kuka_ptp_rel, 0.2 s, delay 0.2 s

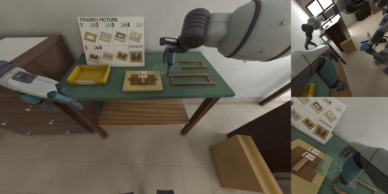R joints 137 53 -98 121 58 -73 77, 740 -155 93, 4 4 -100, 100 -3 3, 94, tips 22 1 154, 30 116 154, 5 113 155. L joints 64 88 -23 129 128 -68 -58, 481 293 97, 0 -13 -99, 3 99 -13, 58, tips 21 -4 153, 21 -111 155, 9 -55 93. Torso joints 270. Base. Camera 257 -4 414, 64 -3 -77, -5 -100 0

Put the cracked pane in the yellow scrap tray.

R: PTP_REL {A1 -0.19, A2 -5.62, A3 0.09, A4 -1.78, A5 -1.26, A6 -1.84, A7 2.96}
R: GRIP(79.1)
L: PTP_REL {A1 -0.01, A2 -0.05, A3 -0.01, A4 0.01, A5 -0.06, A6 0.00, A7 0.04}
L: GRIP(57.9)
